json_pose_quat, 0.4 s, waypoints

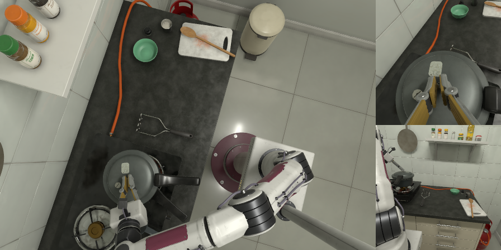R 593 204 1132, 38 -57 -73, -81 -58 2, 8. Camera 414 62 2031, 4 -12 -99, -96 -28 0
{"arm": {"position": [0.593, 0.204, 1.132], "rotation": [0.178, 0.829, -0.422, 0.321], "gripper": 0.008}}

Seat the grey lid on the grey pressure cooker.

{"arm": {"position": [0.593, 0.204, 1.121], "rotation": [0.181, 0.829, -0.427, 0.314], "gripper": 0.000}}
